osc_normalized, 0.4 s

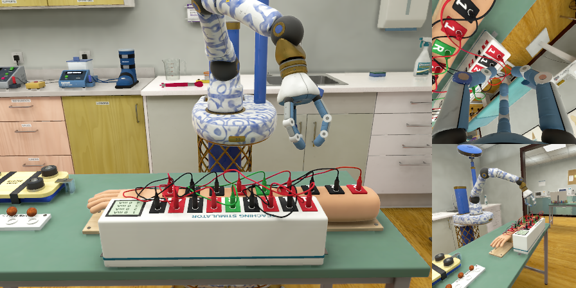R 668 164 1050, 44 13 -89, 86 21 46, 31, tips 0 -23 146, 20 12 146, -21 12 147. Base. Camera 1356 -24 1297, -94 -1 -34, -1 100 -2

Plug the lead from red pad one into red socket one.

[-0.340, -0.005, 0.149, 0.000, 0.000, 0.000, 0.57, 0.000, 0.000, 0.000, 0.000, 0.000, 0.000, 0.000, 0.000, 0.000, 0.000, 0.000, 0.000]
